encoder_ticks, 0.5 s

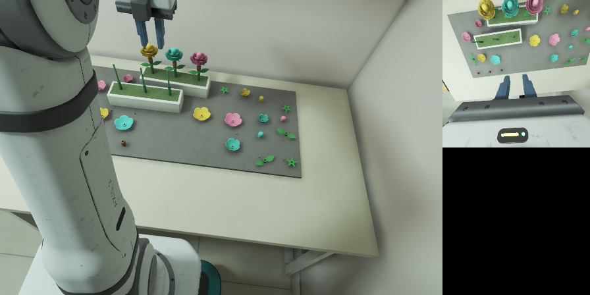R joints -5 11 99 0 70 7, 535 41 333, 0 0 -100, -4 -100 0, 26. Torso joints 495. Base. Camera 13 -130 738, 54 -2 -84, 9 -99 8
1991,2179,3174,2047,2840,2131,26,495,0,0,2048

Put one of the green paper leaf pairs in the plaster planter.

1914,2312,3100,2045,2777,2262,26,495,0,0,2048
